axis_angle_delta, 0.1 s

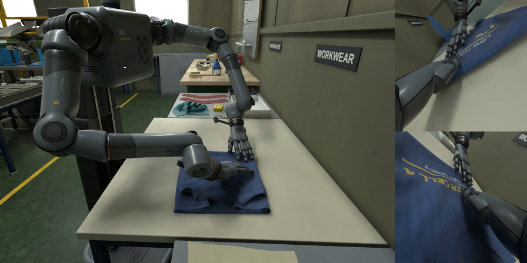R 515 -114 782, 17 15 -97, 42 88 21, 28, tips 58 103 74, 33 143 96, 6 153 101, -22 144 97. L 502 118 784, 9 -19 -98, -42 89 -21, 28, tips 58 -103 74, 33 -143 96, 6 -153 101, -22 -145 97. Base. Camera 639 -751 1268, -31 87 -39, 94 34 -1

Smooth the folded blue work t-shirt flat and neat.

right position: 0.0 0.0 -0.3; rotation: -0.83 0.55 -0.01 0.1; gripper: 2.8; thumb: 0.0 0.0 0.0; index: 0.0 -0.1 0.1; middle: 0.0 0.0 0.0; ring: 0.0 0.0 0.0
left position: -0.1 0.2 -0.4; rotation: -1.00 -0.06 0.00 0.4; gripper: 2.8; thumb: 0.0 0.0 0.0; index: 0.0 0.0 0.0; middle: 0.0 0.0 0.0; ring: 0.0 0.1 0.1
base: 0.0 0.0 0.0
